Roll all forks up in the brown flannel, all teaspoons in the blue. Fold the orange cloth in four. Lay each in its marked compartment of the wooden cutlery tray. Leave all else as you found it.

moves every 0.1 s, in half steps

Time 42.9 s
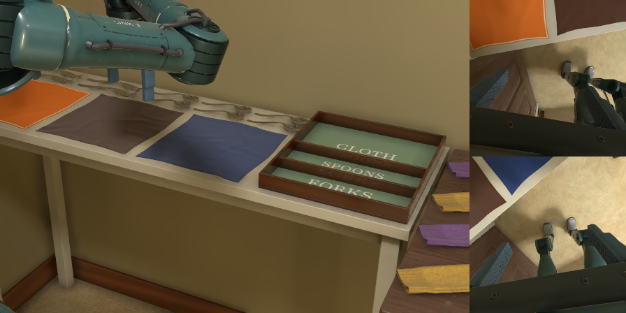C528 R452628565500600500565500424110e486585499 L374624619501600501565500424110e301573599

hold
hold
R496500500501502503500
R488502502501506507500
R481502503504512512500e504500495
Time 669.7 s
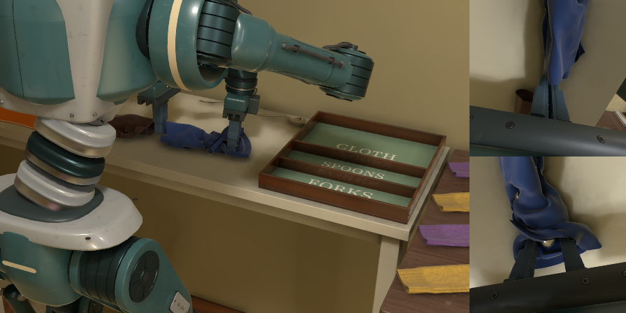C528 R500677605489599496518506598033e550612546 L461674615500600500456500410002e387606624

R500502500507500492500
R499504502508500490500
R497502501506500492500
R498502499505500493500
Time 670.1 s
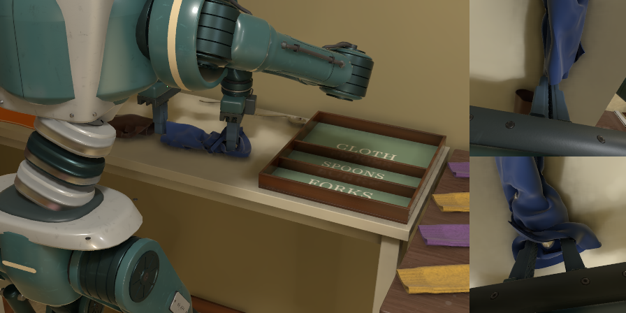C528 R500677605494600501518500598033e550612546 L461674615500600500456500410002e387606624

R500504500
hold
hold
hold
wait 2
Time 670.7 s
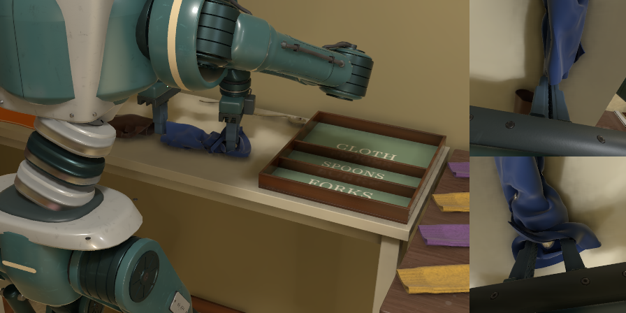C528 R500677605496600502518499598033e550612546 L460674615500600500456500410002e387606624

R500504500500500500497
hold
R500504500502500501497
hold
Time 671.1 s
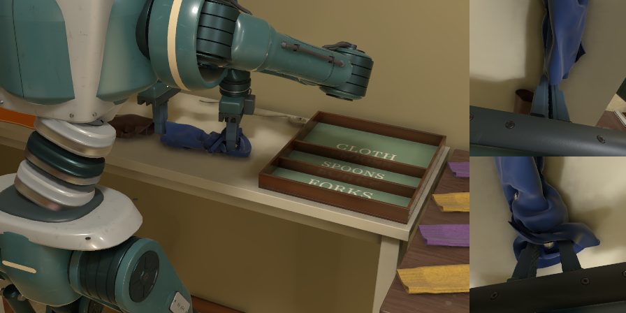C528 R500677605496600502518498598027e550612546 L460674615500600500456500410002e387606624

R500504500500500500497
hold
R500504500500500500497
hold
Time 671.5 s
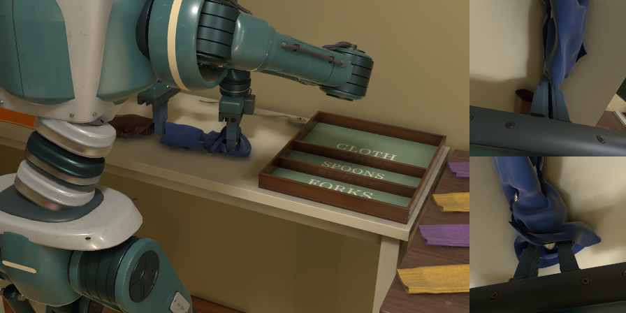C528 R500677605496600502518499598024e550612546 L460674615500600500456500410002e387606624

R500504500500500500497
hold
R500504500500500500497
hold
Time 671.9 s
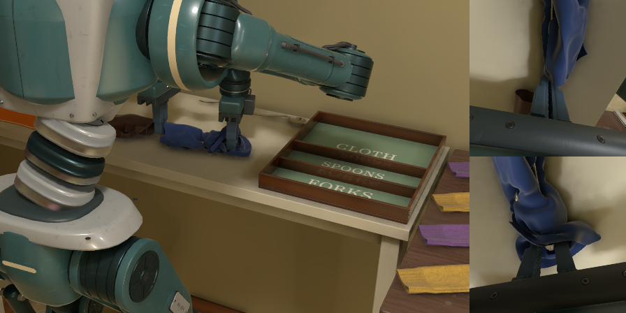C528 R500677604496600502518499598019e550612546 L460674615500600500456500410002e387606624

R499504502502500501497
R501502503502500501494
R502502501500500500494
R502498501500500500496
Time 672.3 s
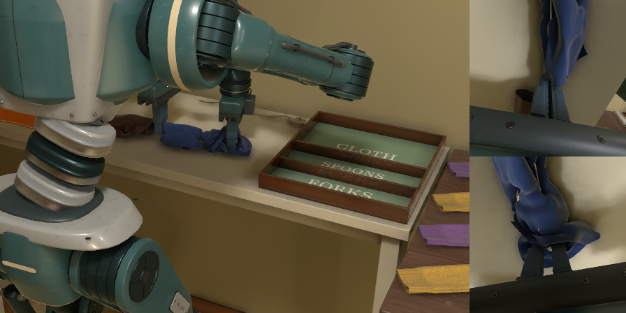C528 R500677605496600502517498598012e550612546 L460674615500600500456500410002e387606624

R500494500500500500496
R500492500
R500492500
R502494501500502500497
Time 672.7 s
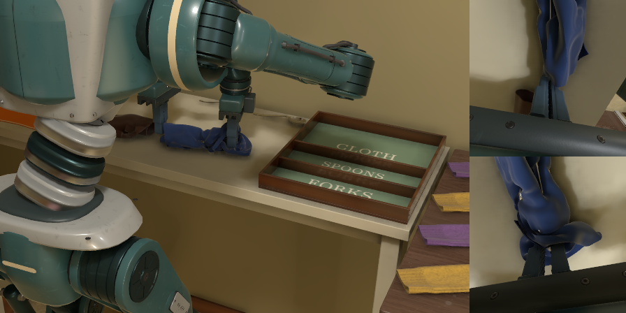C528 R500676604496600502517498598010e551611546 L461674615500600500456499410002e387606624

hold
R500498500500500500500
hold
hold
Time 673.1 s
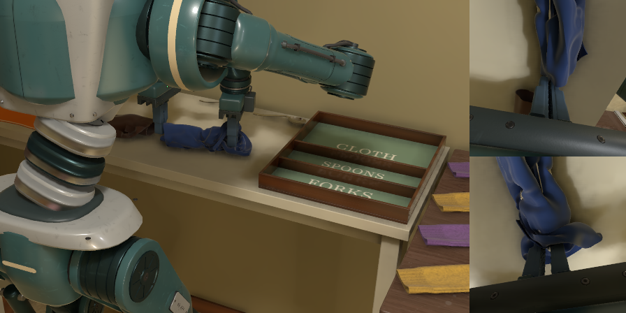C528 R500676604497600502518498598009e551611546 L461674615500600500456500410002e387606624

hold
hold
R499500502500500500497
hold
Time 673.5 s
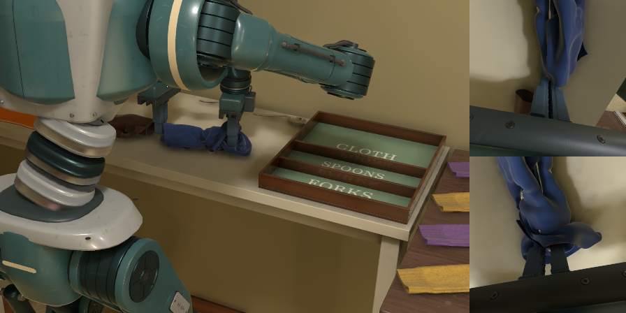C528 R500676605497600502518498598009e551611546 L461674615500600500456500410002e387606624

R502496501
R504494500
R507492499
R508492497
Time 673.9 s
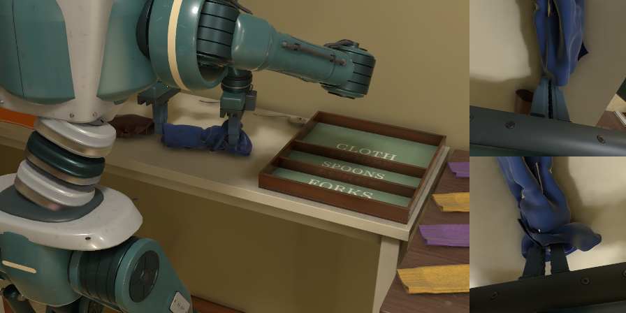C528 R501675605497600502518498598008e551611546 L461674615500600500456499410002e387606624

R512494498501500503500
R516496498502502505500
R519498495501502507500
R518498494501502509500
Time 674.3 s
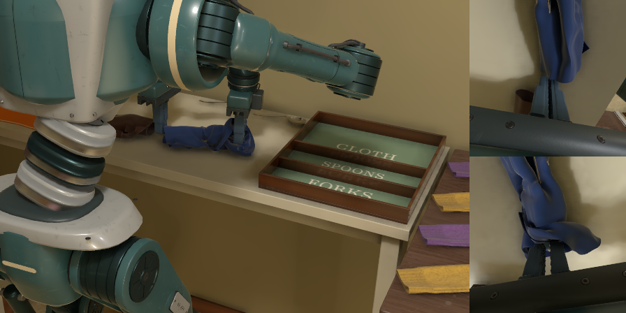C528 R504674604494600503519498598008e553610543 L461674615500600499456500410002e387606624

R515500495501502507500
R512500496500502504500
hold
hold
